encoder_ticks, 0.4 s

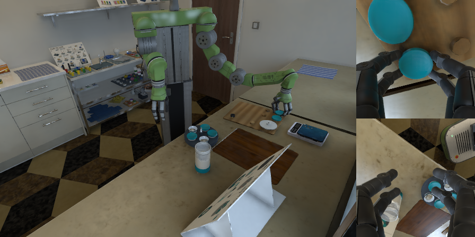R joints 2 14 91 12 106 164 -53, 561 -214 235, -1 0 -100, -92 40 1, 57, tips 18 -37 146, 18 36 147, -18 36 147, -18 -36 147. L joints 46 31 17 58 130 134 95, 453 587 23, 0 0 -100, -98 -20 0, 42, tips 19 30 146, 18 -29 146, -18 -29 146, -18 30 146. Torso joints 754. Base. Camera 1434 -332 759, -82 19 -54, 25 97 -5
2074,2207,3088,2190,3250,3917,1444,57,18,-37,146,18,36,147,-18,36,147,-18,-36,147,2575,2398,2238,2710,3532,3573,3132,42,19,30,146,18,-29,146,-18,-29,146,-18,30,146,754,0,0,2048

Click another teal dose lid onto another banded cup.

2074,2207,3088,2190,3250,3917,1443,57,18,-37,146,18,36,147,-18,37,147,-18,-36,147,2575,2393,2268,2711,3498,3622,3098,27,19,21,144,18,-14,142,-18,-14,142,-18,14,142,754,0,0,2048
